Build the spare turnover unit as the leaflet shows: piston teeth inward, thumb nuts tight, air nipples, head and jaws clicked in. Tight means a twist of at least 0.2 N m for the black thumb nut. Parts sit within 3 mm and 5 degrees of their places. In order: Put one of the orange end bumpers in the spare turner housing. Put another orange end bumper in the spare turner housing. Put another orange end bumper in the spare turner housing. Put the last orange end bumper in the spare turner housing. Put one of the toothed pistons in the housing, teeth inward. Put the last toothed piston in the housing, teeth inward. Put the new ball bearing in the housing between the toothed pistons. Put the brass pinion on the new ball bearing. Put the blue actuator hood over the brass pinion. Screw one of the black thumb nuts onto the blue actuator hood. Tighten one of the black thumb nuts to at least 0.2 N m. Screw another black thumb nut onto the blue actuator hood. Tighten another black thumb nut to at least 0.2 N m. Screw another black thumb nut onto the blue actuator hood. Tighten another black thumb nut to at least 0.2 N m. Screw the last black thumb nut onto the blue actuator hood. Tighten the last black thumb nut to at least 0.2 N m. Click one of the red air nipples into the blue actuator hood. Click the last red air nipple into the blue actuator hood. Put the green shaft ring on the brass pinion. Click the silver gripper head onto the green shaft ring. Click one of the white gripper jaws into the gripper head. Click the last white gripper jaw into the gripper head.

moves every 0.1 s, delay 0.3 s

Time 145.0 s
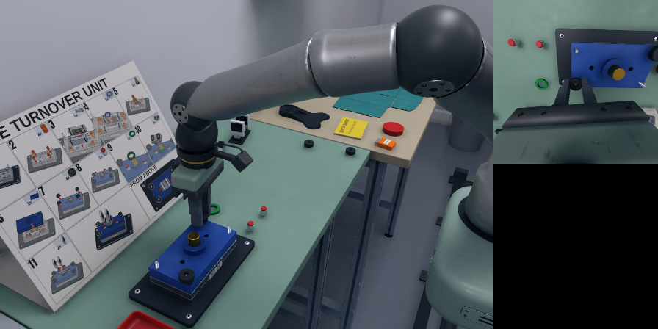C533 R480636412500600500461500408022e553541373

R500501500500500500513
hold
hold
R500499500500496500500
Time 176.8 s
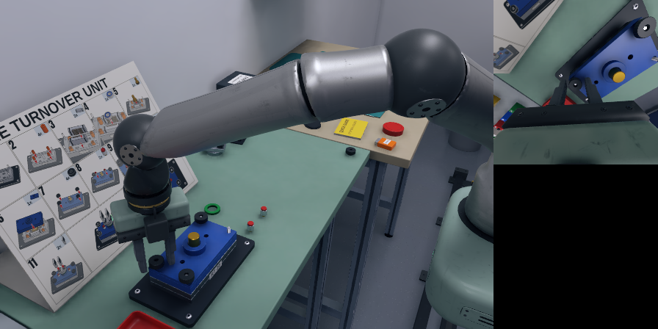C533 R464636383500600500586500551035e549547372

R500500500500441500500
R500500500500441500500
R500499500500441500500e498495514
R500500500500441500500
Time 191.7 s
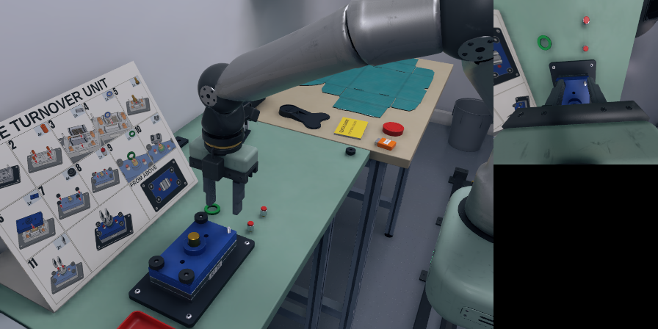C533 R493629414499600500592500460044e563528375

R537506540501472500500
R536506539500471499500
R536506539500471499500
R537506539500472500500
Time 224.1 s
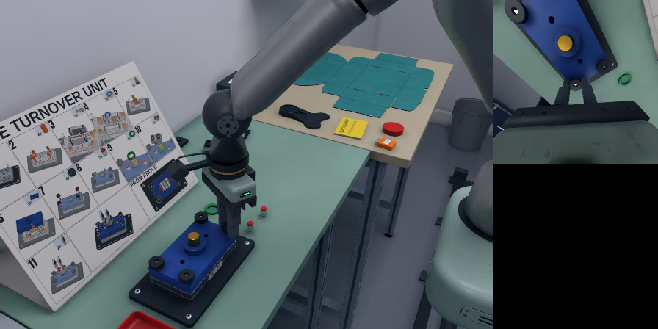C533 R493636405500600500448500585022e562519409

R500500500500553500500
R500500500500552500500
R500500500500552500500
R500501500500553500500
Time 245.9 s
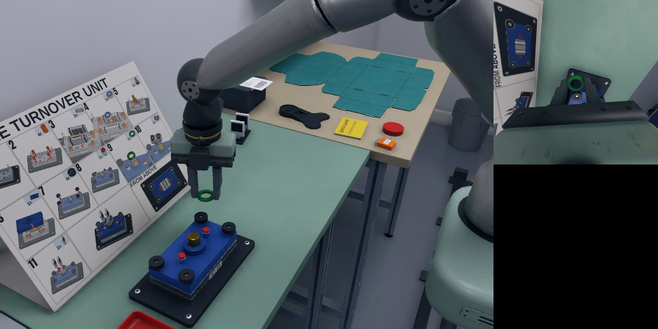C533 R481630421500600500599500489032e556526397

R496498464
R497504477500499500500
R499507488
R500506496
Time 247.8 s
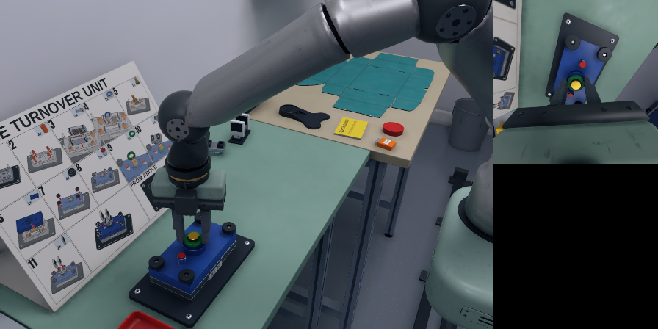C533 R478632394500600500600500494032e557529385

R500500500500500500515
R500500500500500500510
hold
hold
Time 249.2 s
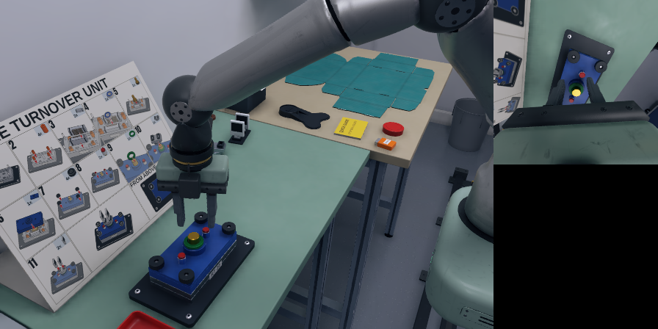C533 R479629400500600500600500494042e558526390

R506505552500501500500
R506505552500502500500
R505506552
R504506552500501500500
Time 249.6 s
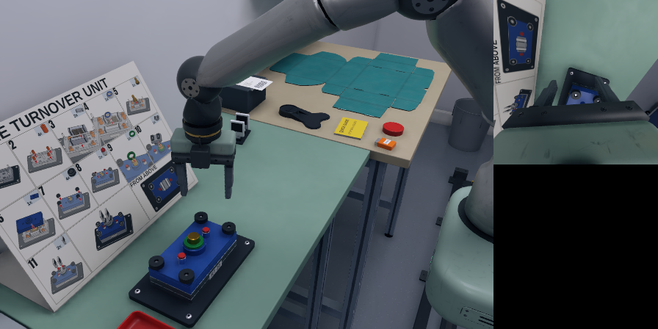C533 R482630426501600500600499492074e556526400

R503505552
R502505552500502501500
R500506551e489515525
R498506551500501500500
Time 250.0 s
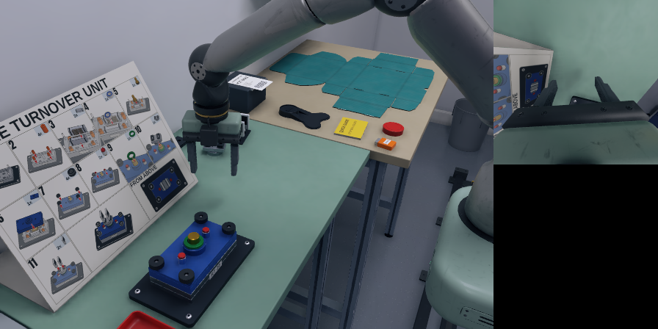C533 R484632449501600500599499490074e552528411

R497506552501501500500
R496506551501502500500
R494506546
R493508540500501500500
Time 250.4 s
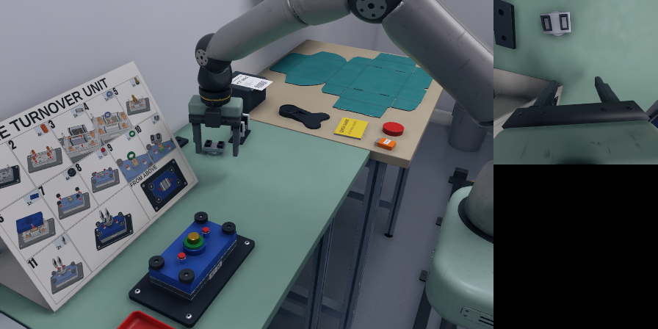C533 R484635472500600499599500488074e547535423

R495509527
R497508514
R498504505
hold
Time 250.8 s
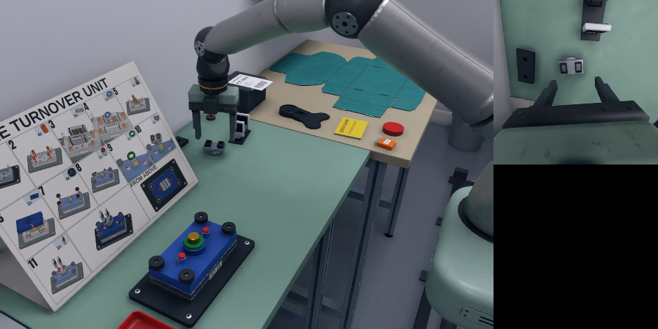C533 R481637492501600500599499486074e543545436

R500501500
hold
hold
hold
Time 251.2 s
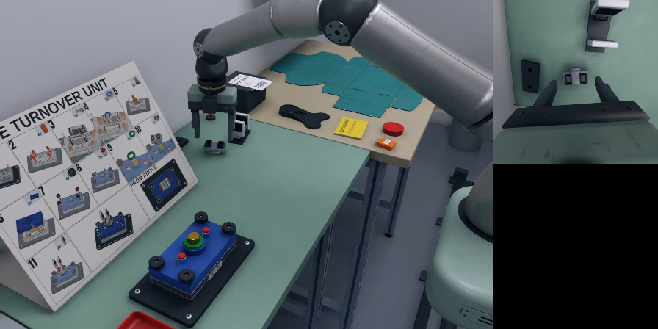C533 R480640496501600500599499486074e542548439

hold
R500508500500501500500
R500516500
R500518500500501500500
R500514500
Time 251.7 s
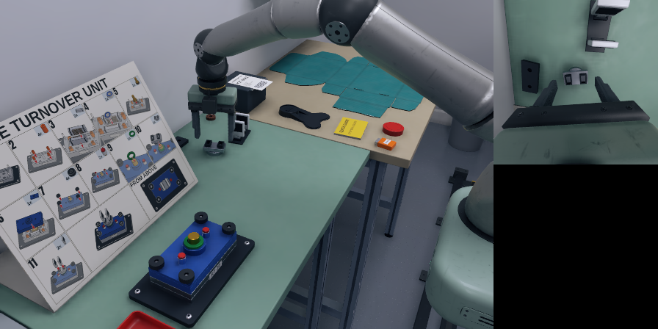C533 R480640496500600500599500485074e542548439

R500508500
hold
hold
R500500500500500500460
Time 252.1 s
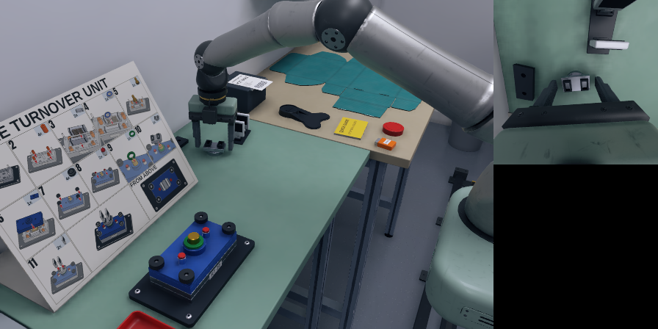C533 R480647496500600500599500484074e541551440

R500500500500500500460
R500500500500500500460
R500500499500500500490
R500500500500500500490
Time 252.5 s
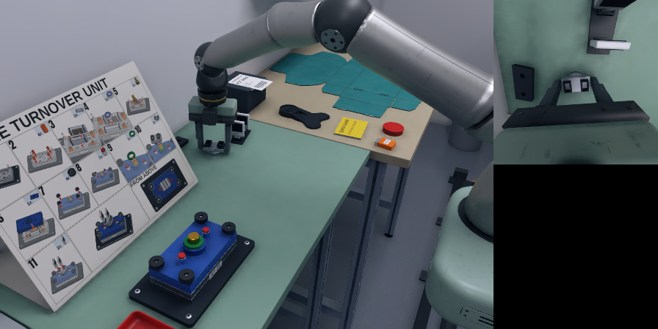C533 R480647496500600500599500484054e541552440

R500500500500500500490
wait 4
R500492499
R500483496500499500500
R499473484500494500500
R499469470500489500500
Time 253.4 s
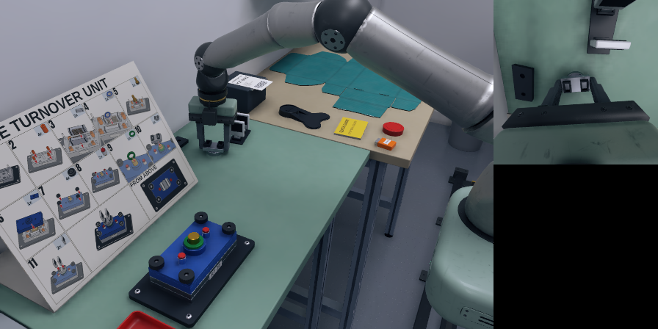C533 R480647496500600500599500484053e541552440

R499475457500485500500
R499484450500483500500
R498490448500482500500
R498491447499482500500
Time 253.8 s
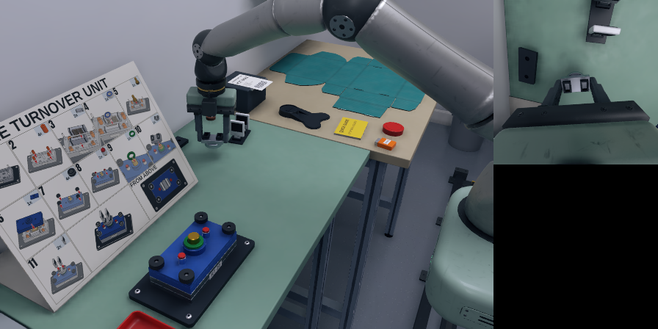C533 R480637489500600500600500493053e544544435

R499492447499482499500
R498492447500481499500
R498492447500481500500
R499492447500482500500e510488475
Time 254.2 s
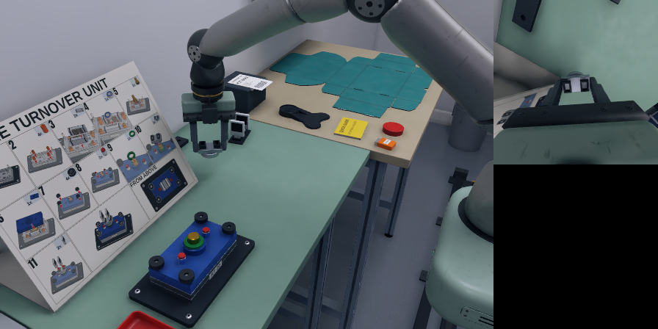C533 R480632466500600500598500520053e549533423

R499492447500482500500
R498492447500482500500
R498492447500482500500
R499492446500481499500
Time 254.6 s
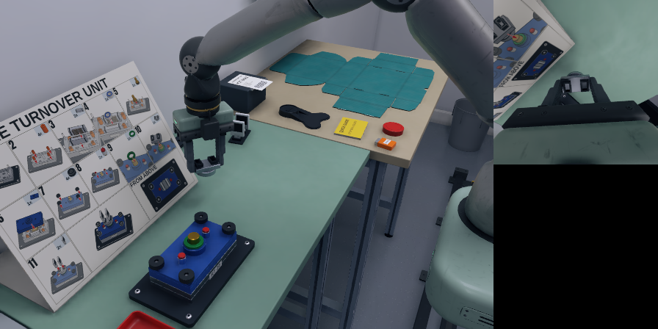C533 R479628443500600500588500547053e553527413

R499492447499481499500
R498493448499482500500
R498496451500483500500
R499499457500485500500
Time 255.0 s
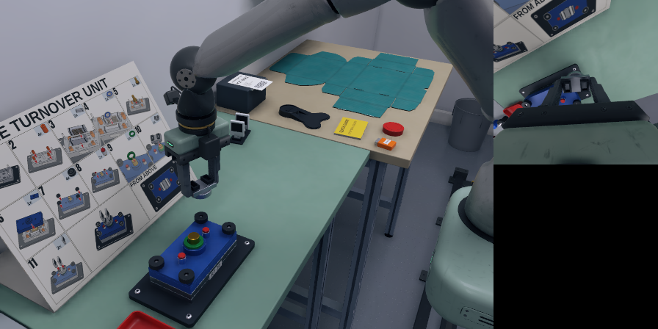C533 R479625419500600500572499570053e557524404

R499503470499490500500
R499505484500495500500
R500504494500498500500
hold
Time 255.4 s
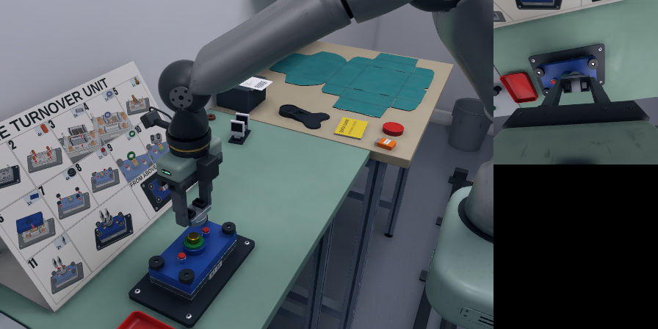C533 R479623400500600500554500584053e559523397

hold
hold
hold
R500500500
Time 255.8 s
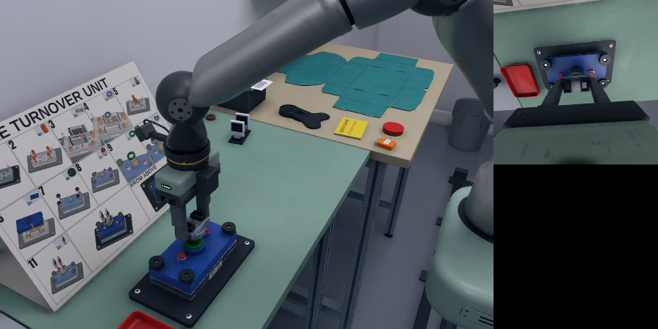C533 R479624394500600500547500588053e559524396

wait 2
R499504501
R499507501
R500508500
R500508500
R500508500
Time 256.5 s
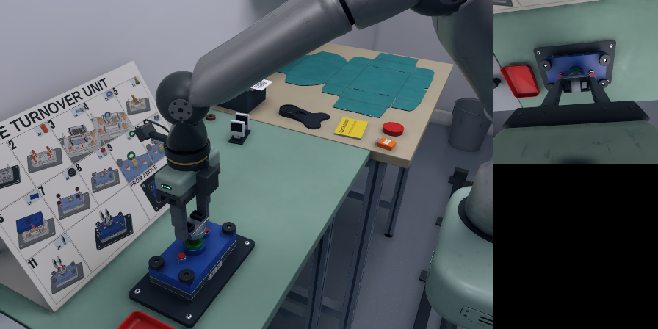C533 R479625394500600500547500588053e558524396

R500510500
R500511500
R500512500
R500511500
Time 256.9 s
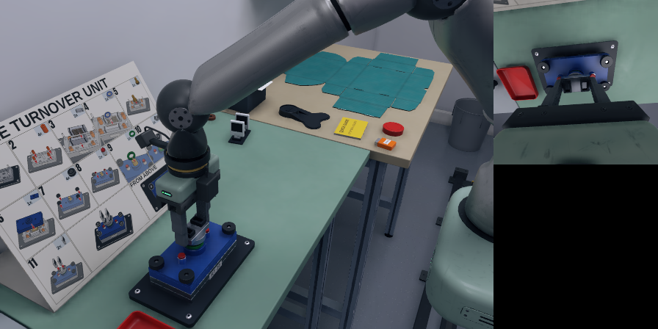C533 R478628394500600500547500588053e557525396

hold
hold
R500505500
R500502500
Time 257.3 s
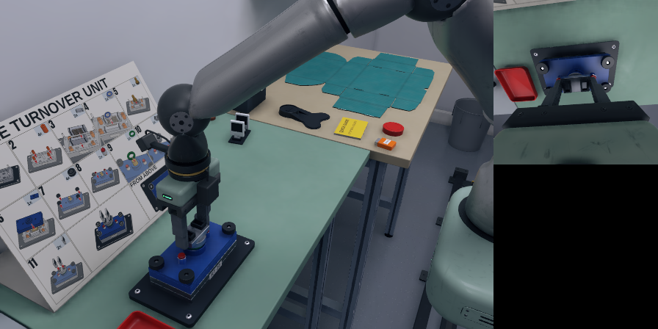C533 R478629394500600500547500588053e557526396

R500498500
R500495500
hold
hold
hold
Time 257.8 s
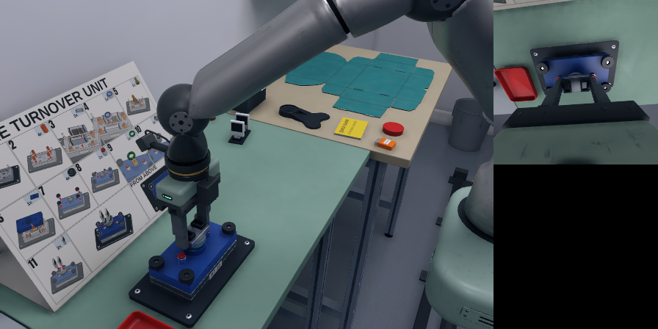C533 R478629394500600500547500588053e557526396

R499501500
R499504500500500500514
R500503500500500500510
R500501500
hold
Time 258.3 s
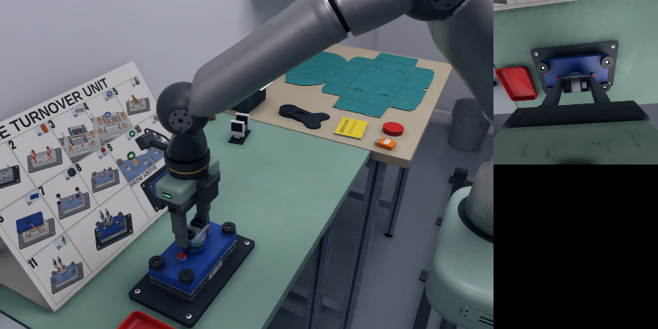C533 R478629394501600500547500588053e557526396

hold
hold
hold
R500492501
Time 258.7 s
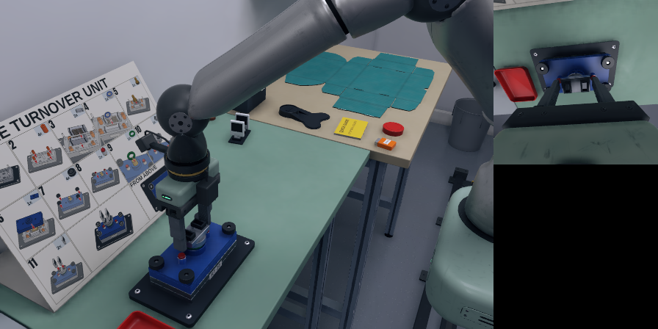C533 R478630394501600500547500588063e556526396

R501482504
R503474517500499500500
R504473531500498500466
R506484544500498500500
R508497551500498500500e504494518
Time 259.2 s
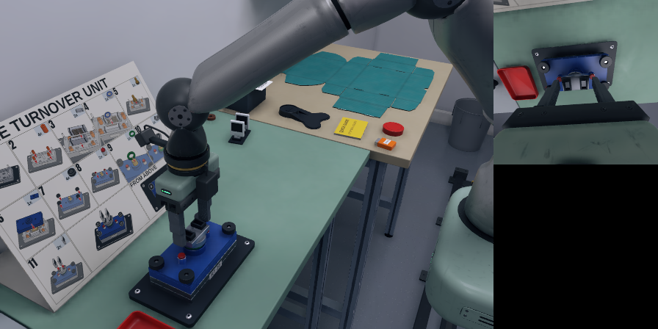C533 R478626394500600500547500588063e558524397

R508505554500497500500
R508506553500497500500
R508507554500498500500
R508507554500498500500
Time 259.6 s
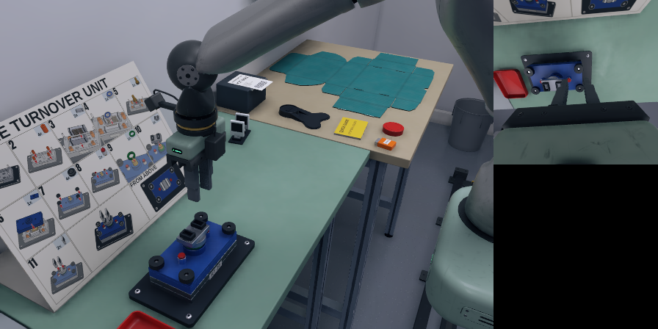C533 R481619412500600500545500589029e561520404

R508507554500497500500
R508507554500497500500
R508508554501498500500
R508508554501498500500
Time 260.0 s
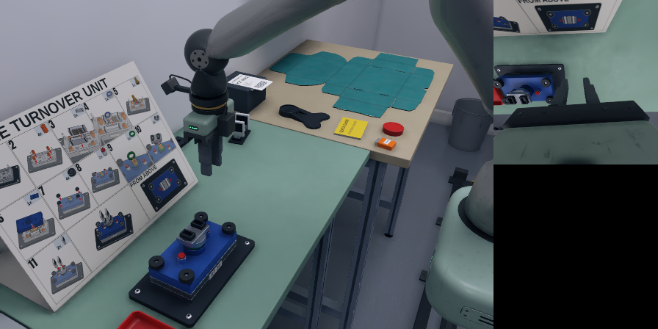C533 R484622433500600500542500591029e561520414

R508507554500497500500
R508507554500497500500
R508508553500498500500
R508508554500498500500
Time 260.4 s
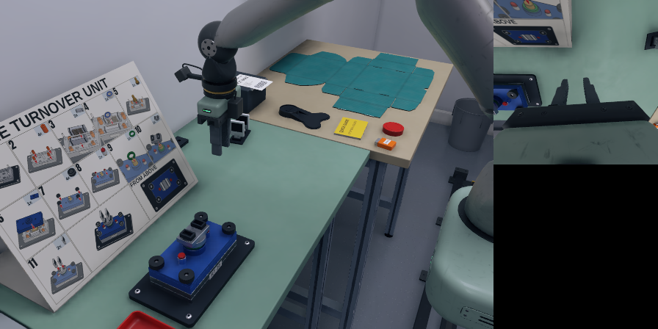C533 R487625460500600500537500593029e559523425

R508507554500497501500
R508507553
R508507550501498500500
R507506544501498500500e496518522
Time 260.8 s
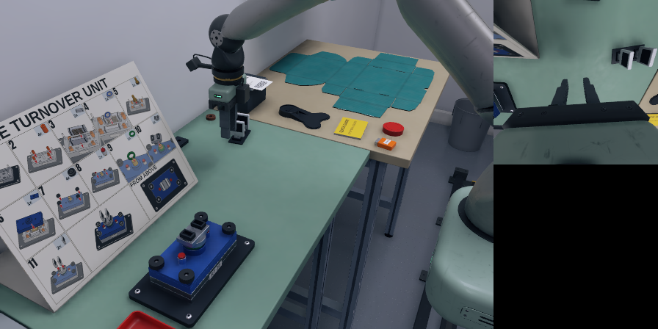C533 R490628484500600499534500594029e557529438

R505504532500498500500
R503503519
R501501509
R500500502
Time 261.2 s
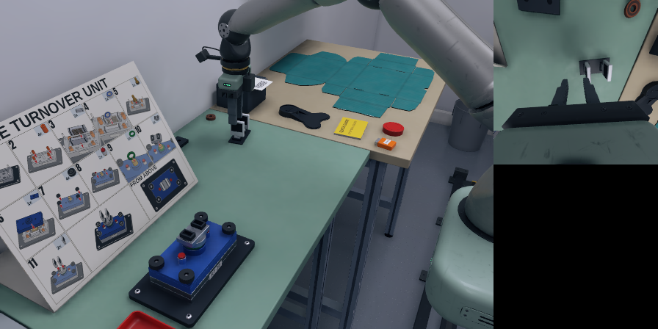C533 R494631506500600500530500595029e556536451

hold
hold
hold
hold
